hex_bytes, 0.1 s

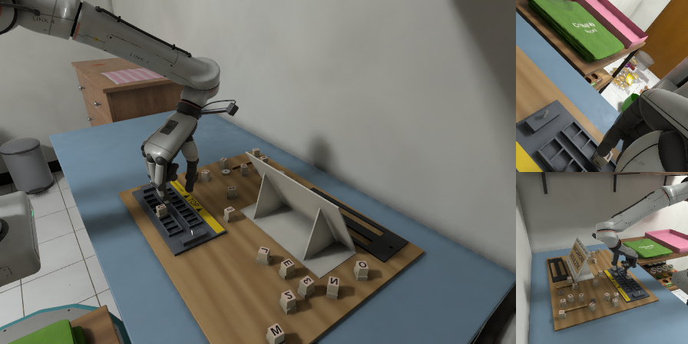R -201 432 657, 2 100 -2, -63 0 -78, 26, tips 21 33 176, 22 100 178, 9 61 104, -14 57 94, -30 56 84. Base. Camera 511, 0 49 87, 100 0 0

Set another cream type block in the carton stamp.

87D71F8007FA81F698D08800800800800800800800800800800800800800800800800800800
